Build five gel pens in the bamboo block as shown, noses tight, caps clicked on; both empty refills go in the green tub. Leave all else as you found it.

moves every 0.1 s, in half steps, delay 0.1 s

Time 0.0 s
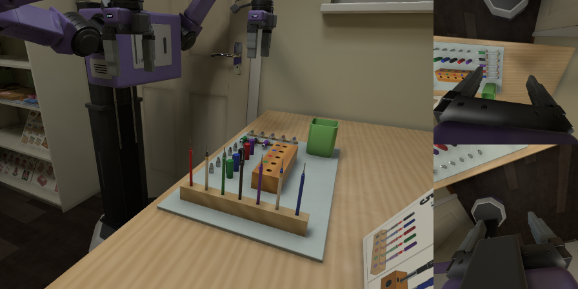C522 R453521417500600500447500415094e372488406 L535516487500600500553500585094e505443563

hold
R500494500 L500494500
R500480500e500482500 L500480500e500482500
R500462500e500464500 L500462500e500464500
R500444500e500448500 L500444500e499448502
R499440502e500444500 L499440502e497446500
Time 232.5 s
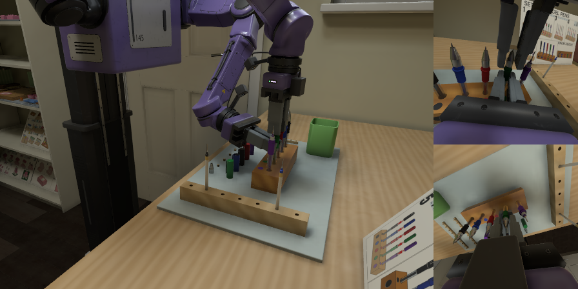C522 R536550401500600500450500413020e471446379 L537559399573520435434500425012e525484482

R500500500500366500500
R500500500502366501500
R500500500500366500500e493540465
R500500500500364500500
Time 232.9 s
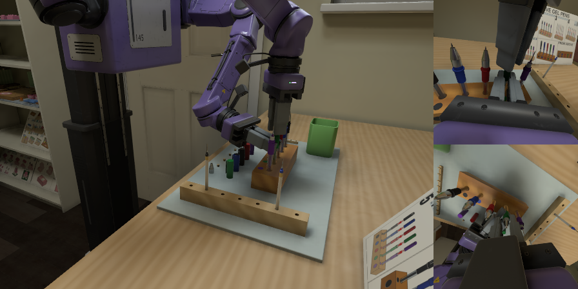C522 R536550400500600500531500405020e469453371 L537559399573521435434500425012e525484482

R500500500500364500500
R500500500500364500500e494540474
R500500500500364500500
R500500500500364500500e491544474
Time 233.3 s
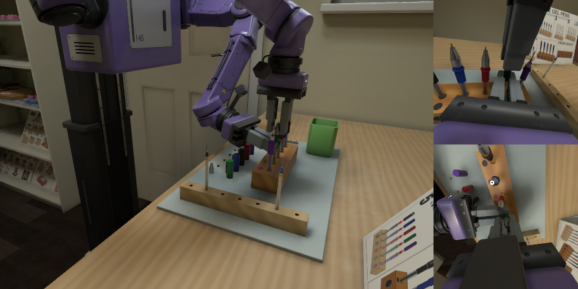C522 R536549401500600500591500459020e468460366 L537559399573521435434500425012e525484482

R500500500500364500500
R500500500500364500500
R500500500500364500500e494538484
R500500500500364500500
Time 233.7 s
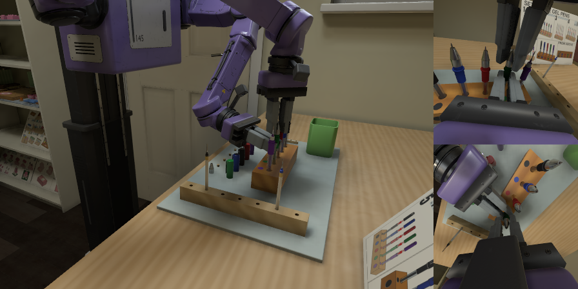C522 R536549401500600500592500540020e467467362 L537559399573521435434500425012e525484482

R499502502502364501500
R500500500500368500500e495534489
R500500500500386500500
R500500500501410498500
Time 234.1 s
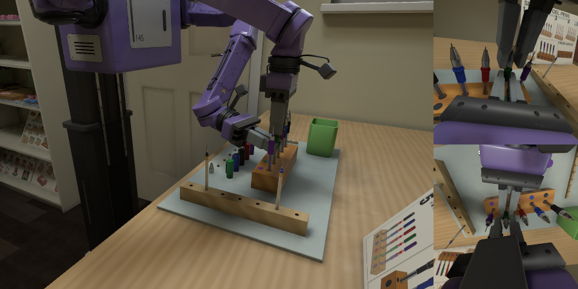C522 R536550401499600500532500595020e466473360 L537559399573521435434500425012e525484482

R500500500500446500500
hold
R500500500500494500500
hold
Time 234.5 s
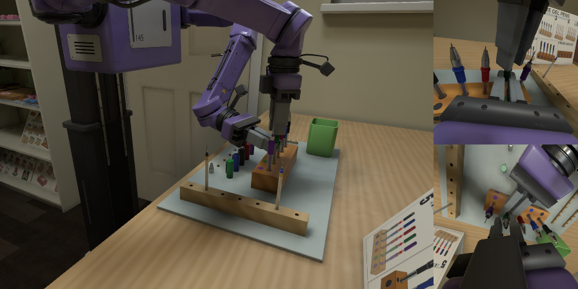C522 R536550401500600499490501600020e466476359 L537559399573521435434500425012e525484482

hold
R500500500500500500480
hold
hold
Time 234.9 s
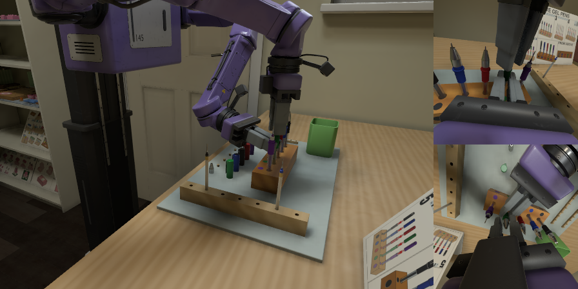C522 R536550400500600500490500600011e466476359 L537559399573521435434500425012e525484482

hold
R500500500500506500500
R500500500500542500500
R500500500500588500500e502484504
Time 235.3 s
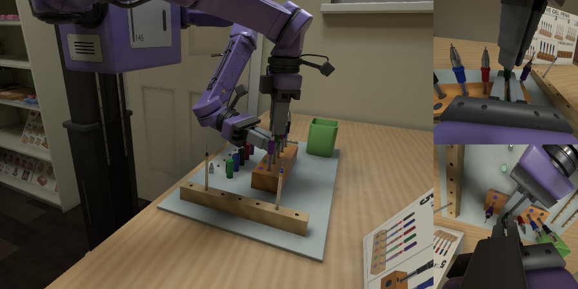C522 R536550400500600500492500600011e466476359 L537559399573521435434500425012e525484482

R500500500500622500500
R500500500500634500500
R500500500500634500500e506466512
R500500500499636502500
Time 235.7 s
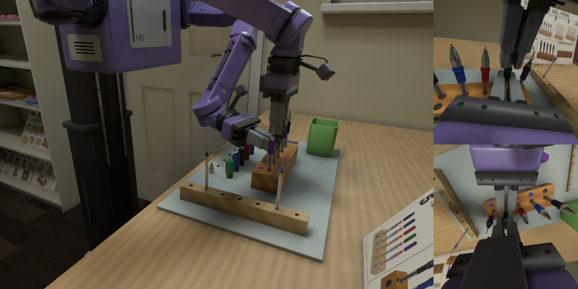C522 R536550401500600500559500581011e466472360 L537559399573521435434500425012e525484482

R500500500499636502500e505468513
R500500500499636502500
R499500502499636502500
R497500500499636502500e505462521
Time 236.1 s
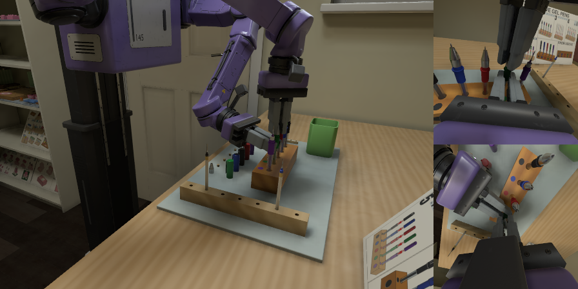C522 R536550401500600501599500510011e467466362 L537559399573521435434500425012e524484482

R497500500499636502500
R497500500500636500500e505468521
R498500499499636502500
R499500502499636502500
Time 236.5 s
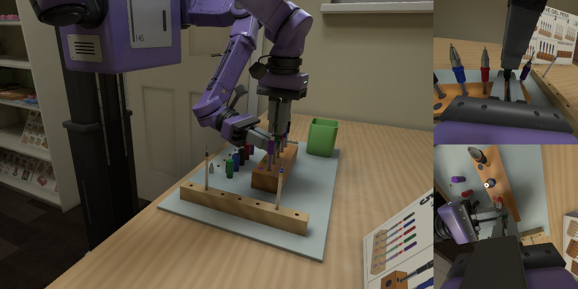C522 R536550401501600500574500433011e468459366 L537559399573520435434500425012e524484482

R499500502499636502500e509460536
R499500502500636500500
R497500500502634501500
R497500500502634501500e509464543
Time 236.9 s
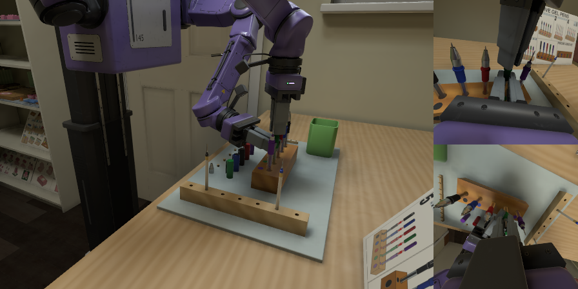C522 R536550400501600500500500400011e470452372 L537559399573520435434500425012e524484482

R499500502500636503500
R498500503499634502500
R500500500500480500500e497504493 L500500500500500500500
hold
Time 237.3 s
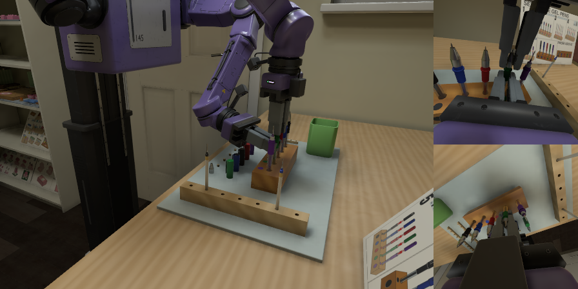C522 R536550401500600500428500431012e471445381 L537559399573521435433500425012e525484482

R501500496501426498500
hold
hold
R502500501
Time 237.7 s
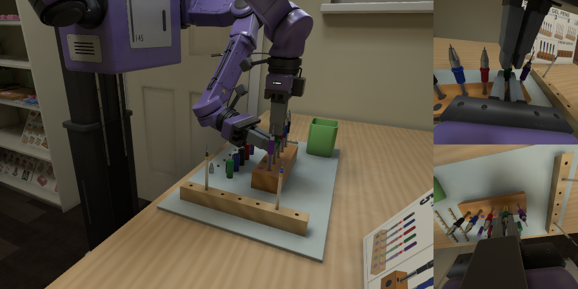C522 R536550400501600501458501409012e470447377 L537559399573521435434501425012e525484482

hold
R501500498500506500500
R501500498500538500500
R501500498500576500500
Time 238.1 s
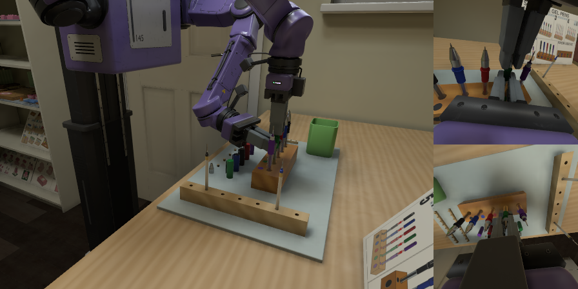C522 R536550400500600501457501410012e471447377 L537559399573521435433501425012e525484482

R503500500498604499500e507474539
R502500501498614499500
R501500498498614499500
R500500500498612499500
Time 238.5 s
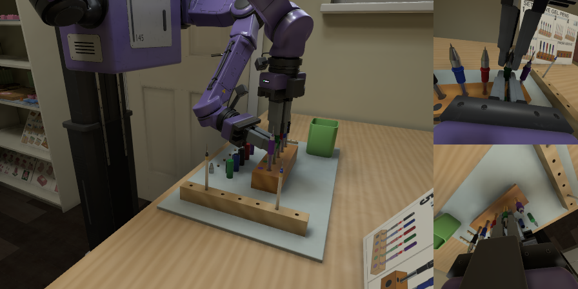C522 R536550400501600500413501451011e472444383 L537559399573520435433500425012e525484482

R500500500500596500500
R500500500500574500500e504488530
R500500500501542498500
R500500500501520498510 L500500500500498500512
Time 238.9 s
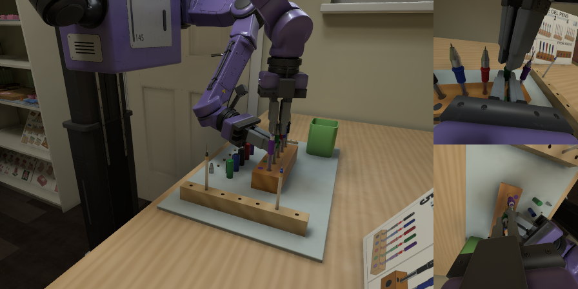C522 R536550400501600500400501504012e473440392 L537559399573520435433500426012e525484482

R500500500500504500509
L500500500500500500500
hold
hold
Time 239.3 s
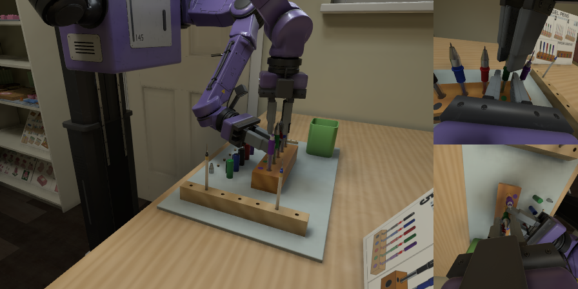C522 R536550400501600500400501508021e473440392 L537559399573520435434500425024e524484482

hold
hold
R500490500500480500500 L482496514
R500480500499458502500 L471492534
R500466500499424502500 L471488565
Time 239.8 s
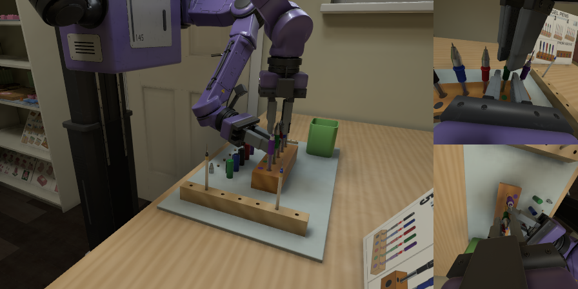C522 R537549400501600500400501502021e473440392 L536559401573521435433500425024e525483482

R497458500500402500500e476498454 L489486591
R489450502500388500500e466496444 L515486609
R477450505500384500500e460494439 L537488610
R457466509500384500500 L541490591
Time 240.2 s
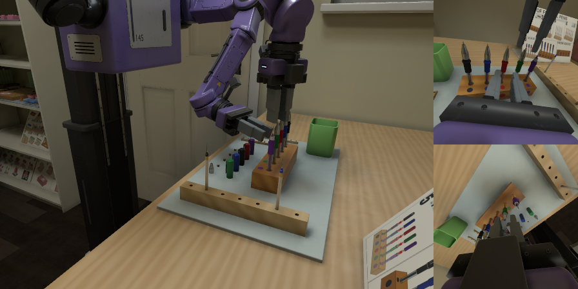C522 R535542400501600500416500446021e469439385 L534556416573521435433500426024e527477486

R440486511500382500503 L534492566
R429504511499382502500e459506441 L519496536
R426510511499382502500e461514441 L508498516
R427514512499384502500e461520441
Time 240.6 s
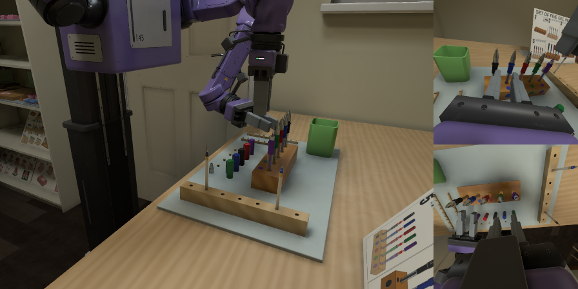C522 R525539402501600499473500404024e461438375 L540555427573520435433500426024e531472494

R427514512500384503500e462522446
R427514512500384503500e462526446
R429516513499382502500e464530450
R432526513500382500503e470538452
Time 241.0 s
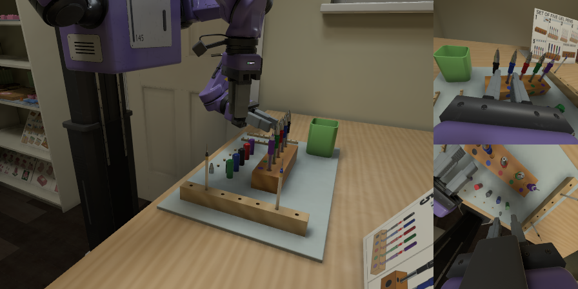C522 R512541404501600500543500410024e454442365 L540555427573520435433500425024e531472494

R437538512500382500500e479544458
R449550510499384502500e491552461
R461560507499384502500
R475568504499384502500
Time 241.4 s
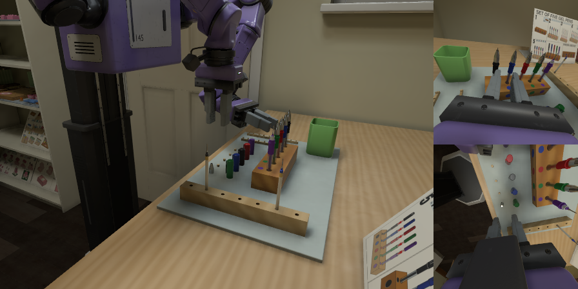C522 R502548406501600500592499461027e450449356 L540555427573520435433500425024e531472494

R486572502500384500500
R494572501500382500500e518564486
R497568500500382500500e516564487
R500558500500382500500e513558489
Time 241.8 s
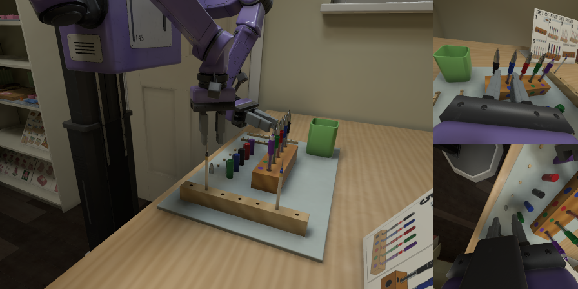C522 R499561407500600500595500532027e453460353 L540555427573520435433500425024e531472494

R500548500500386500500e509546491
R501536498501404498500
R500524500501426498500 L500500500
R500512500501456498500
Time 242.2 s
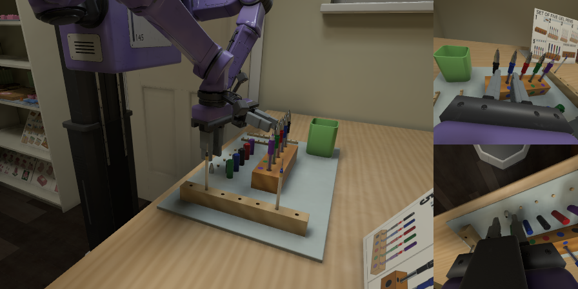C522 R499569407500600500556500583027e455469352 L540555427573520435433500425024e531472494

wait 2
R500500500
hold
R500504500
R500518503
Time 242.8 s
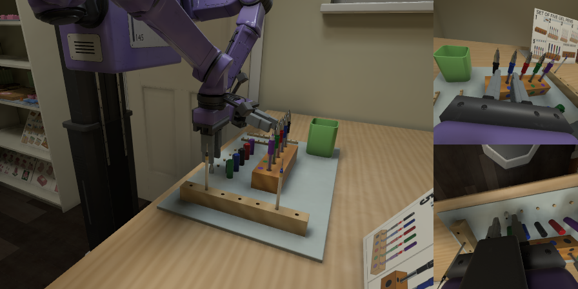C522 R499571407500600500544500590027e455470351 L540555427573520435433500425024e531472494

R501534506
R501544506
R500544503e514526505
R500530500e508522503
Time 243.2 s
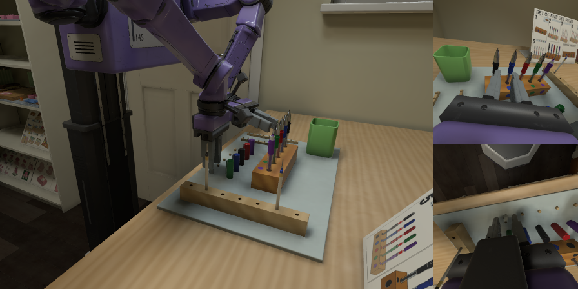C522 R499575407500600500544500590027e457473353 L540555427573520435433500425024e531472494

Re503512502
R498502499498500499500
R500498500498500499473
hold
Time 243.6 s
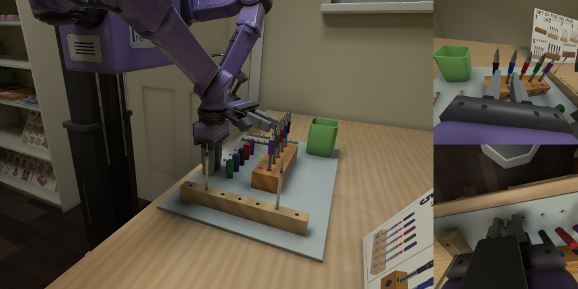C522 R499579407500600500544500590027e458475353 L540555427573520435433500425024e531472494

hold
hold
L500500500
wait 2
R499482502500498500500
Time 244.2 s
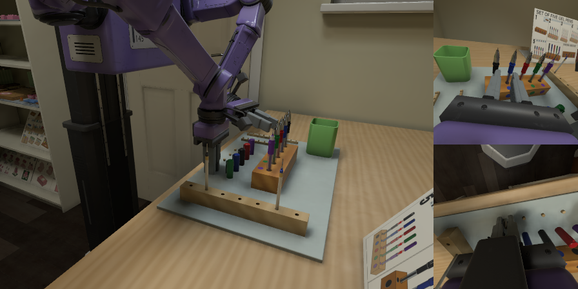C522 R500579407501600500544500590012e458475353 L540555427573520435433500425024e531472494

R500458500500494500500 L500500497
R501426498500488500500e475462490 L492502484
R508404496500484503500e468454487 L483502466
R523392489500482503500e467452488 L467506440
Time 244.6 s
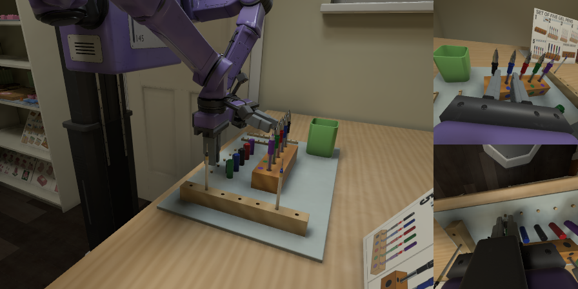C522 R500571407501600500540500592012e456471352 L539555426573520435433500425024e531472494

R539392479500482503500e475454497 L459508417
R558398470500482500500e483460503 L448510401
R572406465500482500500e494470505 L448510394
R582416460500484500500 L453510398e468554455
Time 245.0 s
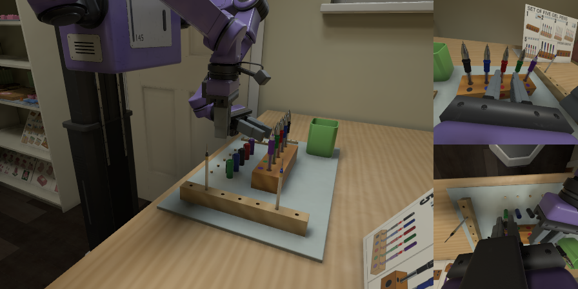C522 R507552403500600500529500596012e451463351 L532557411573520435434500425024e527478486

R587426457500484500500 L467510405e476556471
R591452455500482500500 L491508427e488550489
R593478456500482500500 L514506453e495528497
R577498464500486500500 L518504478e500512503
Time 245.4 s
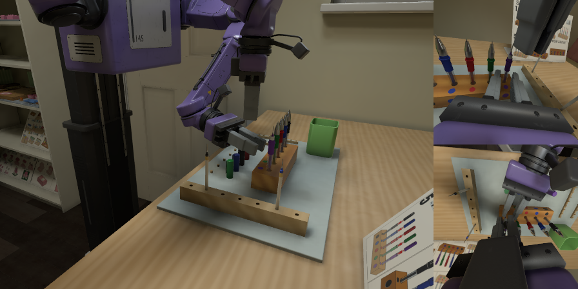C522 R522540396500600500519500598012e453461353 L527558395573520435434500425024e522487479

R559506473498490499500
R530504485
hold
hold
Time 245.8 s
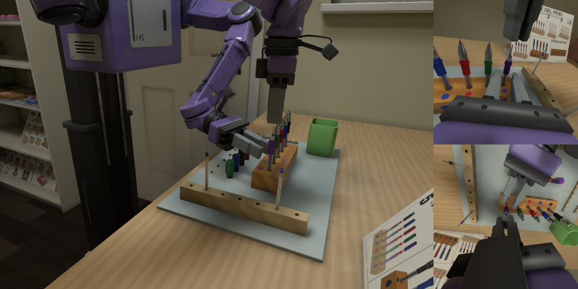C522 R532541391500600500513500599012e459463356 L529559394573520435433500425024e522489479

hold
hold
hold
R500504503500498500500
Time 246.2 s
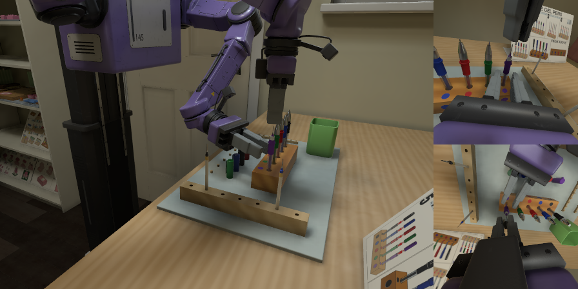C522 R532541391500600500513500599012e459463356 L529559394573520435433500425024e522489479

R500506503
R500510503 L502500497
R500512503 L503500495
R500514503 L507500493
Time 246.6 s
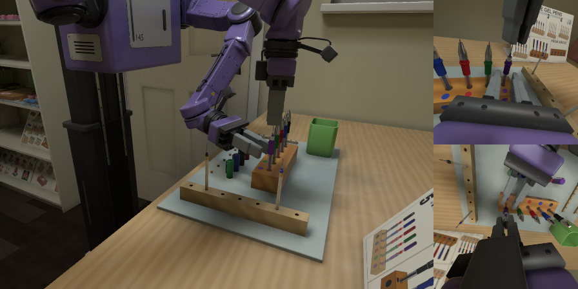C522 R532542391500600500512500599012e459464356 L529559394573520435433500425024e522489479

R500514500 L506498495
R500514500 L506498495
R500514500 L506498495
R500514500 L507500493
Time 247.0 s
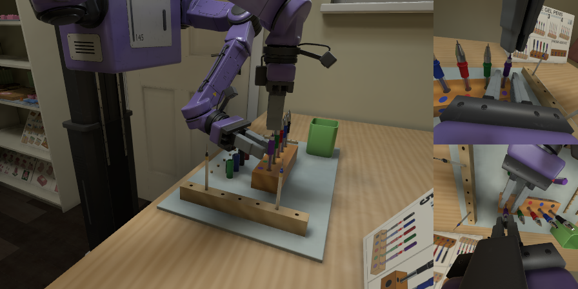C522 R532545392500600500512500599012e460465356 L530559393573520435433500425024e522489480

R500514500 L507500493
R500514500 L506500495
R500514500 L506500495
R500512500 L506500495
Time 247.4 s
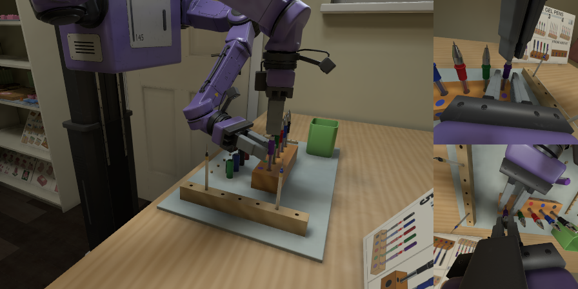C522 R532547392500600500512500599012e460466356 L532559391573520435433500425024e522489480

R500510500 L506500495
hold
hold
hold
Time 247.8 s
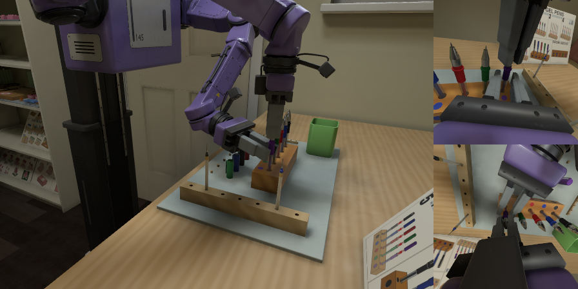C522 R532549392500600500512500599012e461466356 L533559391573520435433500425024e522490480

L500500500500500500476
hold
hold
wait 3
R499502502500506500500
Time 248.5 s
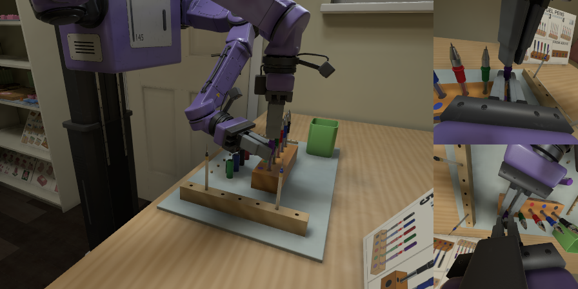C522 R532549392500600500512500599012e461466356 L533559391573520435434500425012e522490480

R499502502500542500500
R499502502500586500500e505480511
R500502500500622500500
R500502500500634500500e507470517
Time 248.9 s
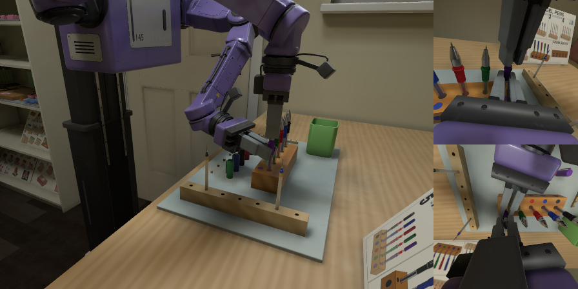C522 R532549392500600500533500594012e461465357 L533559391573520435434500425012e522490480

R500502500500636500500
R500502500500636500500
R499502502500636500500e511464525
R499502502499636502500
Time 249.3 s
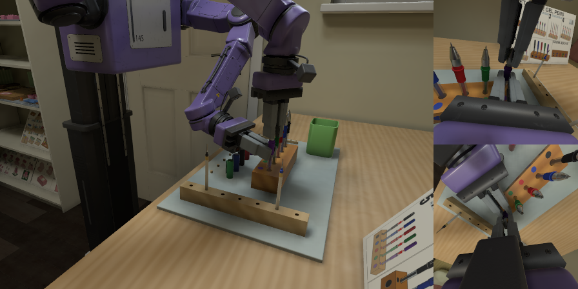C522 R532549391500600500592500539012e462458361 L533559391573520435433500425012e522490480

R499502502502636501500
R500502500502636501500e513464534
R500502500500636500500
R499502502499636502500
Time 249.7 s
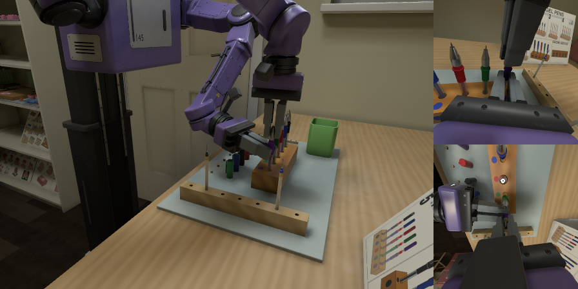C522 R532549391500600500591500458012e464452366 L533559391573520435433500425012e522490480

R499502502500636500500e513464544
R499502502500636500500
R499502502500636500500
R499502502500636500500
